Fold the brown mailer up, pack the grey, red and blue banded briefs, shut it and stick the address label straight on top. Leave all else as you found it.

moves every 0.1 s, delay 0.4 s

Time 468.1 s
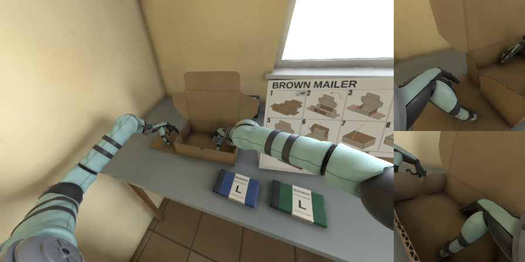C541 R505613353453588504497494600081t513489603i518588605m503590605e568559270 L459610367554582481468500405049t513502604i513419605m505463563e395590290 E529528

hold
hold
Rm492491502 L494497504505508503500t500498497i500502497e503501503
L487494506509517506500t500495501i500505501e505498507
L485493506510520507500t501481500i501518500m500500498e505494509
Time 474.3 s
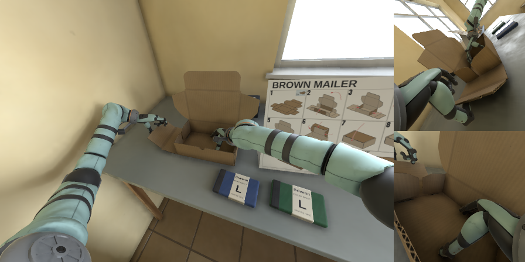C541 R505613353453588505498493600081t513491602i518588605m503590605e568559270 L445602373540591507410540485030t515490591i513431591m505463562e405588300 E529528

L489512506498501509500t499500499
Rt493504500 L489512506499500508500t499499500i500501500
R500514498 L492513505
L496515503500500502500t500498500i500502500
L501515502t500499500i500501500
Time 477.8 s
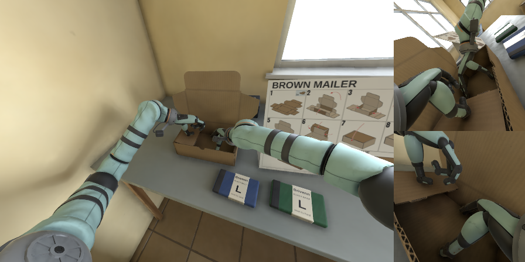C541 R505613354453588505498494600081t513491602i518588605m503590605e568559270 L490598357534594505407535485012t514478589i515444590m505463559e414596301 E529528

Lt501505501
Rt494504500 L498497502t501504501
L486483506
L473472511500500501500t500503501i500499500
L464475514
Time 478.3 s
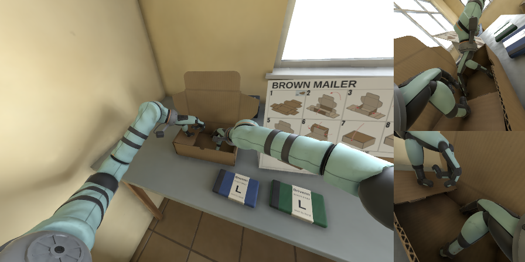C541 R505613354453588505498494600081t513491602i518588605m503590605e567559270 L489599358534594506407535485014t514479590i514442592m505463562e415596301 E529528

L459483516t500503500i500497500
L456489517500500498500
L455493518500500497500t499503500i499496500e490492497
L454496518500500497500t499501500e493493498
L454499517500500495500
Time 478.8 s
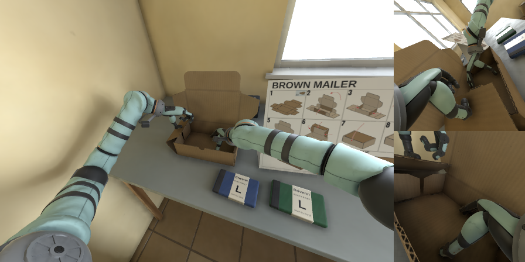C541 R505613354453588505498494600081t513491602i518588605m503590605e568559270 L476588362534594506407534485018t514483591i514441592m505463562e409588303 E529528

L454504517501500491500
L458508516502500489500
Rt495504500 L476506510501499493500
hold
L501501501500500501500
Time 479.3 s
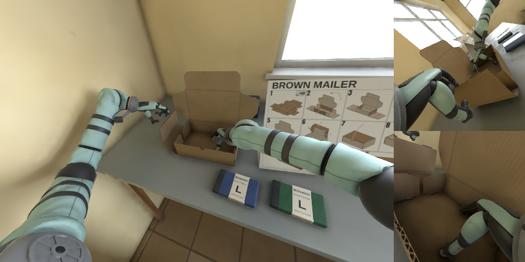C541 R505613354453588505498494600081t513491602i518588605m503590605e568559270 L451585370542591506411542485022t513485591i513437592m505463562e403583301 E529528

hold
hold
Lt500500499
Lt500500501i500498502m500500501
Lt501505508i500492509m499498513
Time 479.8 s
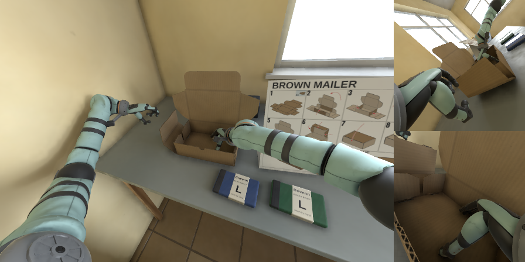C541 R505613354453588505498494600081t513491602i518588605m503590605e568559270 L442587373549587508415550486022t513485591i513437592m505463562e403583301 E529528

Lt502515513i502482513m498488531
Lt500522511i503478509m498462539
Lt499520504i504487503m499451527
Lt498511500i503493500m500465511
Lt499505499m500479501
Lm500491500
Rt495504500
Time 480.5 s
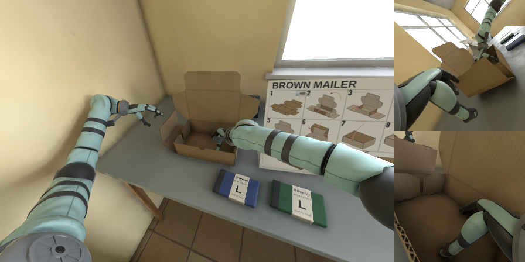C541 R505613354453588505498494600081t513491602i518588605m503590605e568559270 L442587373549587508414550486063t514503604i515414605m503441601e403583301 E529528

Rm493490503
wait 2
L502515502500500498500
L505527501500500496500t500499501i500501501m500501500
L514520497500500496500
Rt496503500 L524508493500500497500t500498501i500502501m500502500
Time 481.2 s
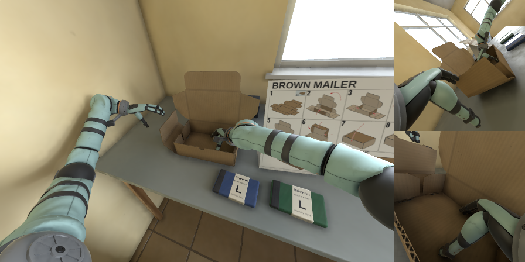C541 R505613354453588505498493600081t513491602i518588605m503590605e568559270 L442587373549587508414550486081t513511603i518411604m503410606e403583301 E529528

Rm493490502 L530501490500500497500t500496501i500504501
L532499490500500497500t500498501i500501501
L532499490501500497500t500496501i500502500
L532499490501500497500t500489502i500506501m500504500
L531501490500500499500t500481502i500511502m500507500
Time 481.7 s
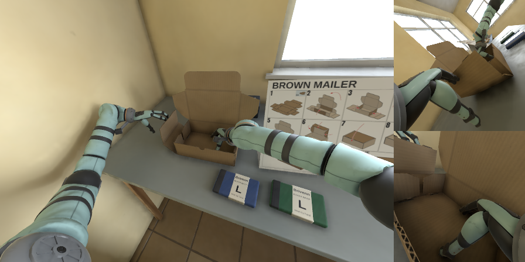C541 R505613354453588505498493600081t513491602i518588605m503590606e568559270 L448595372554584509417555486081t513509604i517413605m503411606e405590299 E529528

L530504490499500502500t500480502i500510501m500508500
L526507492498500509500t500493501i500502500m500503500e506502504
L519509495497500515500t500509499i501492498m500498500
L510507499498500513500t500518498i501486497m500495500
L503504501499501507500t500513497m500499499
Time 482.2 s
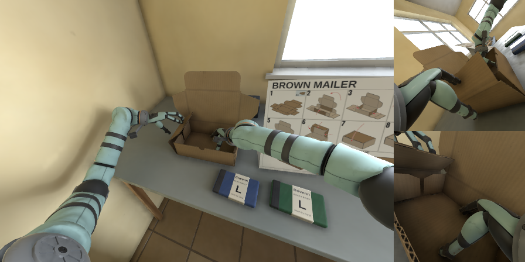C541 R505613354453588505498493600081t514491602i518588605m503590605e568559270 L466594366557581510420558487065t513497606i517423607m503416605e409598295 E529528

L500503501499501504500t500505499i500491498m500501500
L500503502499500504500t500491501i500501500m500505500
L500503502499500504500t500475501i500512502m500510500
L500504502500500504500t501471499i500517502m500511500
L500505501502500506500t502467493i500522500m500513499
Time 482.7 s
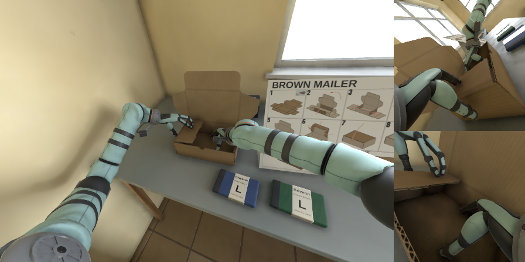C541 R505613354453588505498493600081t514491602i518588605m503590605e568559270 L473598363541591507410542485071t513502606i517420607m503416605e409596298 E529528

L501506500504499508500i500518499m500510499
L503506500506499510500t502482493i500515497m500514498
L506507499509498513500t502487495i500510497
L506508499510497515500t501497500i500501500m500501500
L506510499509497514500t501503501i500492501m500494500
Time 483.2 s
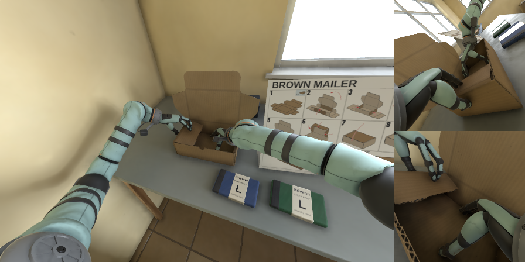C541 R505613354453588505498493600081t513491602i518588605m503590605e568559270 L473600363532594508407533485032t513477605i517434608m503430605e408594299 E529528

L505510500509497513500t502504501i500491501m500492500
Rm493490502 L503507500509496511500t502500501i500496501m500496501
L502505500507496508500t502499500i500499500m500498500e501503499
L500505501504498505500t502507500i499495498m500492500e502505498
L500506502503498504500t502510499i499495497m500491500
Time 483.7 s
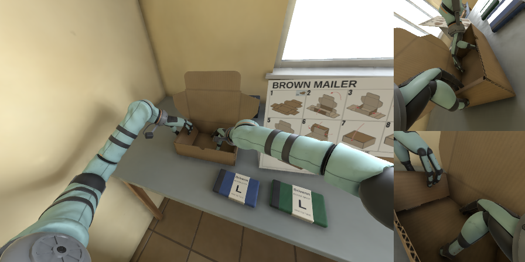C541 R505613354453588505498493600081t513491602i518588605m503590605e568559270 L474603363510597523402513485029t510477604i518438607m503434604e407592299 E529528

L500505501503498503500t501500500i500486498m500502501
L500504501503498503500t500499499m500512500
L499505501503499503500t500499500i501501500m500501500
L499504501503500499500t500495499i500511500m501500500
L498504501503501496500t501494499
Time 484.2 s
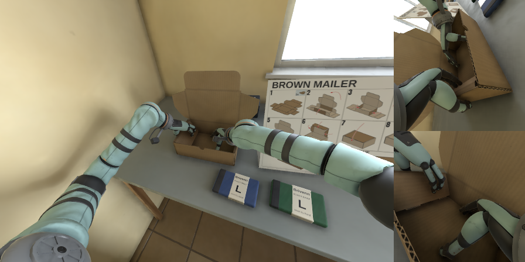C541 R505613353453588505498493600081t514491602i518588605m503590605e568559270 L473606363494594535402501480047t513485605i517428606m503423605e407593298 E529528

L498504501503503494500t501495499m500501500
L498504501504503493500i500504500m500504500
L498506502504503493500t500498500i500504500m500503500
L498506502503503494500m500503500
Rm493489502 L498506502503502494500t501498500i500504500
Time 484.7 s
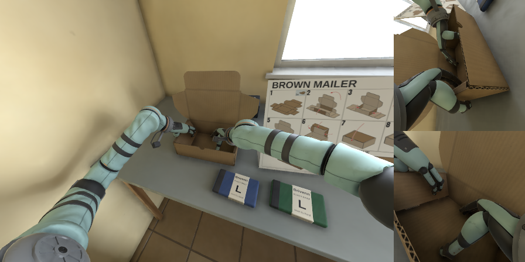C541 R505613353453588505498493600081t514491602i518588605m503590605e568559270 L473607363494591540402503480044t513481604i518427605m504423605e406596296 E529528

L498506501504502493500m500503500
L498506501504502493500
L498504501504502494500t501497500i500505500m500504500
L499501501503502496500t500496500i500505500
L499497502502501497500t500495499i500506500m500504500
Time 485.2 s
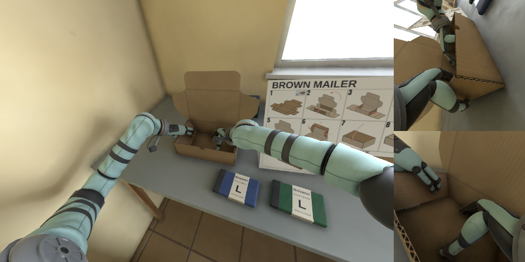C541 R505613354453588505498494600081t514491602i518588605m503590605e568559270 L472608363508589546402516486039t512478604i518428605m504424605e406601290 E529528

L499496502t500495498i500507499m500505499
L500496501500500499500t500494498i500508499m500506499
L500495501500501499500t500494498i500508499
L500495501500501499500t501493499m500505500
L500497501500500499500t501491498i499507499
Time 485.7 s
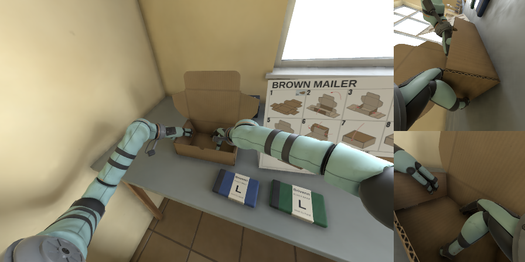C541 R505613353453588505498494600081t514491602i518588605m503590605e568559270 L472609363518585550404526491033t513474603i518431606m504427605e406605286 E529528

Lt502490497i499507499m500504499
Lt502488496i499508499m500505499
Lt502487496i500508499m500505499
Rm493489503 Lt502486495i500509498m500505499
Lt502485494i499510498m500506499
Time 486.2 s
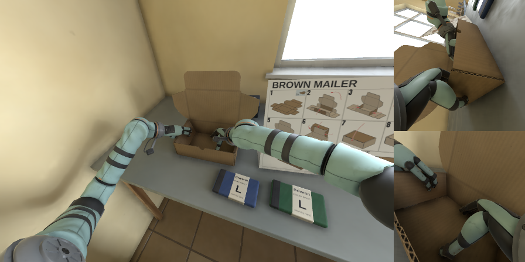C541 R505613353453588505498494600081t513491602i518588605m503590605e568559270 L472607363520584550404527492024t513471603i518437605m504432605e405605286 E529528

Lt503484494i499511498m500507499
L501501501t503483493
Lt503481492i500512497m500507499
L501502501t504480492i499513497m500508499
L501503501499499501500t504479491i499514497
L501504501t504478490i499514496m500509498
L501505501t505477490i500515496
Lt506476489i500516496
